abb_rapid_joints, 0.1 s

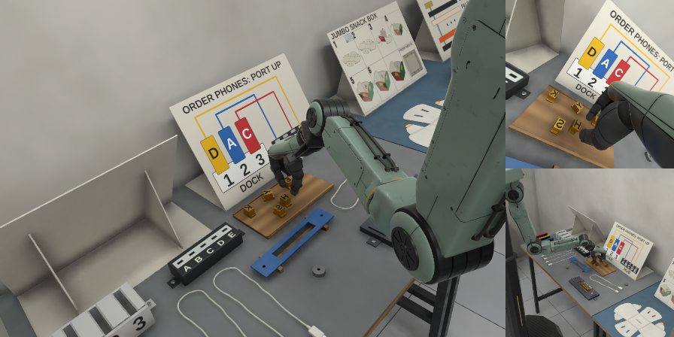R joints 45 6 93 15 -64 -24, 508 -334 61, 3 -1 -100, 92 -40 3, 11, tips 20 35 149, 21 77 150, 8 52 90, -13 49 79. Torso joints 752. Base. Camera 115 357 660, 48 -68 -56, -86 -49 -14
MoveAbsJ [44.9,6.4,93.3,14.9,-63.6,-23.7], vmax, fine, tool0;
g_MoveTo 10.6;
Set_thumb [20.0,34.9,148.9];
Set_index [20.7,76.8,150.2];
Set_middle [7.8,52.4,89.7];
Set_ring [-13.3,48.6,79.3];
Set_torso [752.0];
Set_base [0.0,0.0,0.0];

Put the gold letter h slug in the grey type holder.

MoveAbsJ [44.8,6.2,93.4,14.9,-63.4,-23.7], vmax, fine, tool0;
g_MoveTo 10.9;
Set_thumb [20.2,35.2,148.9];
Set_index [20.5,76.8,150.2];
Set_middle [7.4,52.5,89.1];
Set_ring [-13.3,48.5,79.3];
Set_base [-0.1,0.0,0.0];
